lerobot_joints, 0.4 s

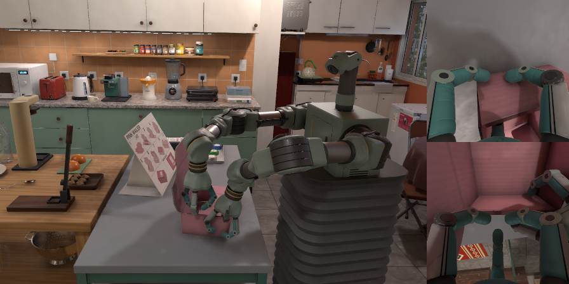R joints 93 -9 -96 51 -118 105 76, 570 92 98, 0 0 -100, -64 76 0, 25, tips 0 -20 133, 18 10 133, -18 10 132. L joints 103 28 -125 114 -128 62 89, 501 114 20, 28 -10 -96, 94 21 25, 29, tips 0 22 132, 20 -11 133, -20 -11 133. Torso joints 392. Base. Camera 719 1150 693, -18 -93 -31, -98 18 2
{"right_j1.pos": 92.6, "right_j2.pos": -8.6, "right_j3.pos": -95.5, "right_j4.pos": 50.9, "right_j5.pos": -117.8, "right_j6.pos": 105.3, "right_j7.pos": 75.8, "right_grip.pos": 17, "right_thumb_x.pos": 0.0, "right_thumb_y.pos": -20.2, "right_thumb_z.pos": 132.9, "right_index_x.pos": 17.5, "right_index_y.pos": 10.4, "right_index_z.pos": 133.0, "right_middle_x.pos": -17.7, "right_middle_y.pos": 10.3, "right_middle_z.pos": 132.4, "left_j1.pos": 102.8, "left_j2.pos": 28.0, "left_j3.pos": -125.4, "left_j4.pos": 114.0, "left_j5.pos": -127.7, "left_j6.pos": 61.7, "left_j7.pos": 88.7, "left_grip.pos": 20, "left_thumb_x.pos": 0.0, "left_thumb_y.pos": 22.0, "left_thumb_z.pos": 132.4, "left_index_x.pos": 19.5, "left_index_y.pos": -11.1, "left_index_z.pos": 133.1, "left_middle_x.pos": -19.5, "left_middle_y.pos": -11.1, "left_middle_z.pos": 132.8, "t1.pos": 391.9, "forward.pos": 0.0, "left.pos": 0.0, "turn_left.pos": 0.0}

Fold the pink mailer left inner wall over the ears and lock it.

{"right_j1.pos": 92.5, "right_j2.pos": -8.0, "right_j3.pos": -95.5, "right_j4.pos": 52.0, "right_j5.pos": -117.9, "right_j6.pos": 105.2, "right_j7.pos": 76.4, "right_grip.pos": 17, "right_thumb_x.pos": 0.0, "right_thumb_y.pos": -21.2, "right_thumb_z.pos": 133.1, "right_index_x.pos": 17.9, "right_index_y.pos": 10.4, "right_index_z.pos": 133.3, "right_middle_x.pos": -18.5, "right_middle_y.pos": 10.9, "right_middle_z.pos": 133.1, "left_j1.pos": 102.7, "left_j2.pos": 28.1, "left_j3.pos": -125.4, "left_j4.pos": 114.1, "left_j5.pos": -127.7, "left_j6.pos": 61.7, "left_j7.pos": 88.7, "left_grip.pos": 20, "left_thumb_x.pos": 0.0, "left_thumb_y.pos": 22.3, "left_thumb_z.pos": 133.2, "left_index_x.pos": 19.4, "left_index_y.pos": -11.0, "left_index_z.pos": 133.1, "left_middle_x.pos": -20.1, "left_middle_y.pos": -11.8, "left_middle_z.pos": 132.8, "t1.pos": 391.9, "forward.pos": 0.0, "left.pos": 0.0, "turn_left.pos": 0.0}
